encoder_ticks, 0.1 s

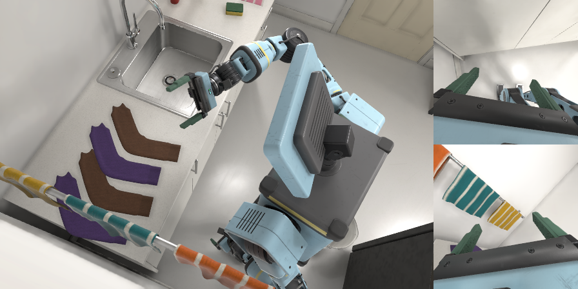R joints 106 26 -84 105 80 1 -33, 422 127 1397, 16 98 16, 56 -22 80, 110. L joints -43 9 -11 115 0 -32 4, 136 195 692, 52 -16 -84, -18 -98 8, 110. Torso joints 520. Base. Camera 90 482 2173, 20 -38 -90, -80 -60 7
3258,2341,1098,3242,2962,2061,1669,110,1562,2147,1928,3354,2049,1686,2091,110,520,0,0,2048

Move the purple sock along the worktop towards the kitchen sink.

3249,2356,1105,3243,3033,1972,1743,110,1563,2147,1928,3355,2049,1686,2091,110,519,0,0,2048
